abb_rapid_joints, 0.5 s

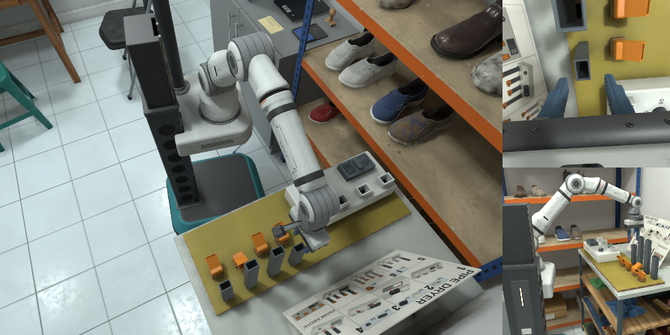R joints 81 38 76 0 67 87, 162 -620 178, 0 0 -100, -21 98 0, 45. Torso joints 450. Base. Camera -71 -888 1044, 15 51 -84, 97 -26 2
MoveAbsJ [80.6,37.6,75.9,-0.1,66.6,87.1], vmax, fine, tool0;
g_MoveTo 44.9;
Set_torso [450.1];
Set_base [0.0,0.0,0.0];

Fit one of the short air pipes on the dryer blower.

MoveAbsJ [81.1,39.0,74.7,-0.2,66.4,86.7], vmax, fine, tool0;
g_MoveTo 41.9;
